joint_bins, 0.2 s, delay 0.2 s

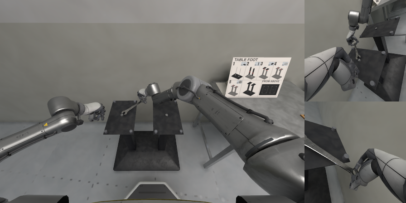R joints 81 5 -136 46 56 1 77, 767 87 705, 4 4 -100, 74 67 5, 9, tips 17 32 121, 18 66 123, 7 48 68, -11 47 60. L joints 11 68 -33 132 47 -54 23, 504 302 837, 0 0 -100, -82 57 0, 0, tips 22 -47 87, 19 -51 134, 6 -47 80, -11 -43 72. Torso joints 706. Base. Head 0 48. Camera 134 4 1403, 67 0 -74, 0 -100 0

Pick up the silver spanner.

121 141 159 145 102 104 130 0 128 128 128 128 128 128 128 128 128 128 128 128 128 128 128 128 128 128 128 0 128 128 128 128 128 128 128 128 128 128 128 128 128 128 128 128 128 128
